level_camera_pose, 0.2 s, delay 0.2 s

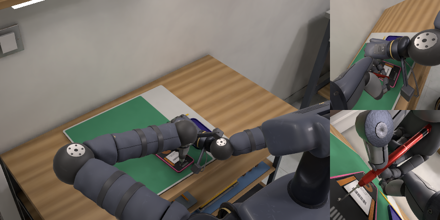R 26 960 977, -51 64 58, -65 -73 23, 0, tips 35 65 102, 20 42 63, 5 40 64, -10 38 59, -22 37 55. L 70 945 847, 0 100 -6, 13 -6 -99, 0, tips 18 -34 106, 19 -54 108, 6 -46 63, -10 -43 56, -22 -42 51. Base. Camera 1796, 2 66 75, 100 -2 0
R506740494449564558435427523000t500500500i500500500m500500500r500500500l500500500 L517736462500600494513494401000t500500500i500500500m500500500r500500500l500500500 B500500500

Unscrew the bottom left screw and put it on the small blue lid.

Ri500500501 L517737461502600494559494420000t500495497i501505497m500501500l500500501
